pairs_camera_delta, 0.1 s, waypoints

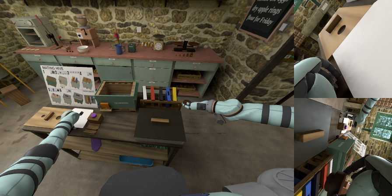R 247 34 584, -3 -17 99, -100 2 -3, 23, tips 13 21 104, 13 76 106, 5 38 53. L -569 235 751, -1 75 66, 99 8 -7, 26, tips 13 -13 91, 13 -66 91, 5 -37 62. Base. Head -6 45. Camera 1567, 0 -71 -71

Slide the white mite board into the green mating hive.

R: position x=+0 y=+0 z=+1 rotation rx=+0.5 ry=-0.6 rz=-0.2 grip=-15 thumb thumb_x=+1 thumb_y=+16 thumb_z=-5 index index_x=+1 index_y=-19 index_z=-1 middle middle_x=+0 middle_y=+0 middle_z=+0 | L: position x=+0 y=-1 z=+0 rotation rx=+0.6 ry=+0.4 rz=-0.2 grip=-3 thumb thumb_x=+0 thumb_y=-3 thumb_z=-1 index index_x=+0 index_y=+3 index_z=+0 middle middle_x=+0 middle_y=+1 middle_z=+0 | base forward=+0 left=-1 turn_left=+0.0 | head pan=+0.0 tilt=-0.5
